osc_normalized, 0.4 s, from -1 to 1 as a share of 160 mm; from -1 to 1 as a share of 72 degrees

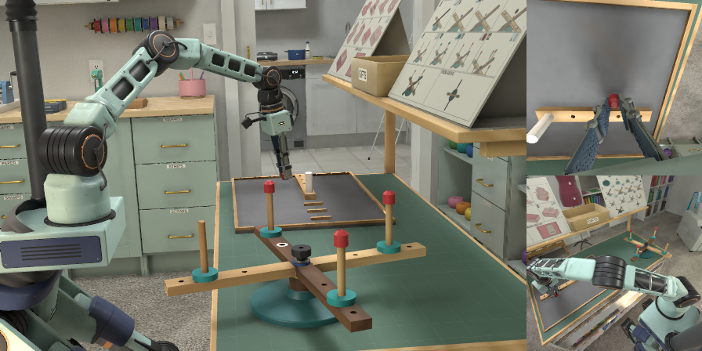R 527 465 801, 17 5 -98, -29 96 0, 19. Base. Camera 336 -1324 1204, 7 97 -22, 100 -8 -4

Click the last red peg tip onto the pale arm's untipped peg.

[-0.186, -0.542, 0.167, -0.007, 0.004, -0.063, 0.87, 0.000, 0.000, 0.000]
